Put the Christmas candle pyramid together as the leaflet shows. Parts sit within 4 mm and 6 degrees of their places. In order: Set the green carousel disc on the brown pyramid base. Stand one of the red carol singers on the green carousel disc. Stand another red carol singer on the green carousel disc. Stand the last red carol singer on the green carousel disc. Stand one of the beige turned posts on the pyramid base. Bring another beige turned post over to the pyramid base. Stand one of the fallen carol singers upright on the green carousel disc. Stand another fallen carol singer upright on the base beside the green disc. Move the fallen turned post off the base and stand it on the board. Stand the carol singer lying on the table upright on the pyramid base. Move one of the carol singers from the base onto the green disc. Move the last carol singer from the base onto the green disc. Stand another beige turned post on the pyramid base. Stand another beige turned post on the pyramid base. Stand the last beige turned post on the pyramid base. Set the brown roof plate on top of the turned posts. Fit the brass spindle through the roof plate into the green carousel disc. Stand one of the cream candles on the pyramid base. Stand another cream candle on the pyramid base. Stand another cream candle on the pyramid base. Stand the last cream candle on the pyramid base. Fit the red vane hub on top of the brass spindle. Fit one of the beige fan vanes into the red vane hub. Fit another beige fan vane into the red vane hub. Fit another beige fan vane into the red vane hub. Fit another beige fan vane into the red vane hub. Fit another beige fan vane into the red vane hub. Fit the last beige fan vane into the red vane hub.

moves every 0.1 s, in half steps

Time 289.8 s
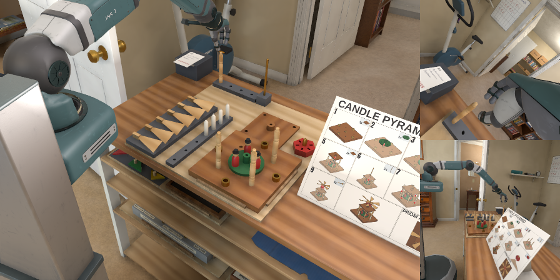C539 R511664590509598517546481586028t515525624i523568625m506569626e460574487

R501562534
R503564511
R503556500501500499500
R501542499
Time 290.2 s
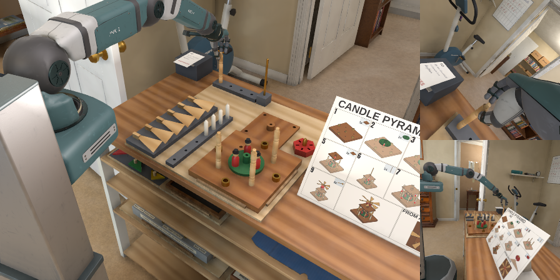C539 R511676594509598518546480587028t515525624i523568625m506569626e460591488

R500524500
R500512500
hold
R501500499
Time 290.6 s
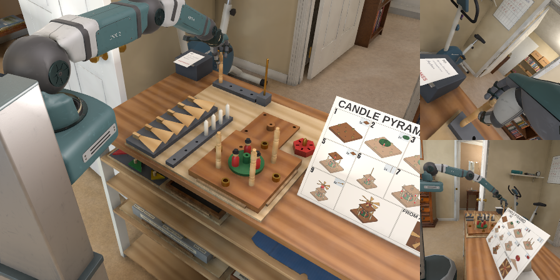C539 R511680594510598518546479587028t515525624i523568625m506569626e460595488

hold
hold
hold
Rt500505500i500496500m500495500
hold
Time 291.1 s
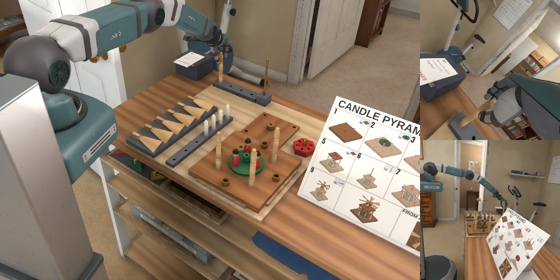C539 R511680594510598518546479587024t515527624i523567625m506566626e460594488

Ri500496500m500494500
Rt500504500i500495500m500494500
Rt500504500m500494500
Ri500495500m500494500
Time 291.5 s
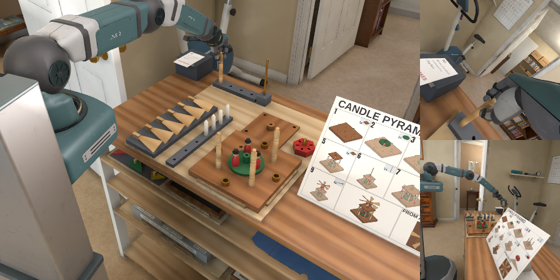C539 R511680594510598518546479587013t515532624i523561625m506559626e460594488

Rt500504500i500495500m500494500
Rt500502500i500495500m500494499
Rt500501500i500499500m500499499
Rt500507498i500498499m500498498
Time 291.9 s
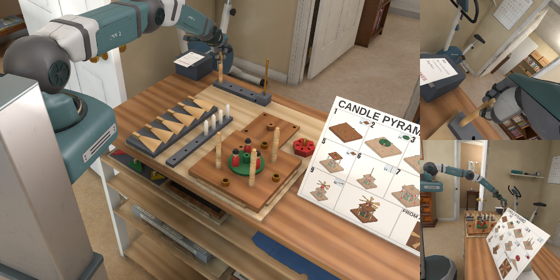C539 R511680594510598518546479587010t515532625i524559626m506556626e460594488

Rt501513496i499496498m500496497
Rt501515495i499494498m500493497
hold
Ri499492497m500493497
